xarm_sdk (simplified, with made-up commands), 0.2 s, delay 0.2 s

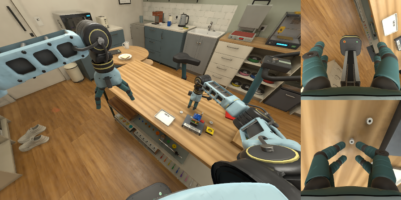R 489 -492 36, 0 0 -100, -68 74 0, 21, tips 19 -19 131, 19 18 131, -19 19 131, -19 -18 131. L 457 -2 312, 0 0 -100, 0 -100 0, 112, tips 19 66 131, 19 -66 131, -19 -66 131, -19 66 131. Base. Camera 130 -31 607, 65 -25 -71, -35 -94 0
right.set_servo_cartesian([489.1, -492.4, 35.5, 179.8, -0.2, -137.4])
right.set_gripper_position(161)
right.move_thumb(18.7, -19.2, 131.2)
right.move_index(18.6, 18.2, 130.9)
right.move_middle(-18.6, 18.6, 130.6)
right.move_ring(-18.6, -18.2, 131.0)
left.set_servo_cartesian([457.3, -1.8, 312.1, -179.9, 0.1, 0.0])
left.set_gripper_position(850)
left.move_thumb(18.6, 66.1, 131.0)
left.move_index(18.6, -66.1, 131.0)
left.move_middle(-18.6, -66.1, 131.0)
left.move_ring(-18.6, 66.1, 131.0)
base.move(0.0, 0.0, 0.0)

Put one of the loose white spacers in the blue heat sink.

right.set_servo_cartesian([488.9, -491.1, 30.6, 180.3, -0.1, -137.3])
right.set_gripper_position(168)
right.move_thumb(18.7, -19.5, 131.4)
right.move_index(18.6, 19.0, 131.1)
right.move_middle(-18.6, 19.4, 130.8)
right.move_ring(-18.6, -18.9, 131.1)
left.set_servo_cartesian([457.5, -1.7, 311.9, -179.9, 0.0, 0.0])
base.move(0.0, -0.1, 0.0)
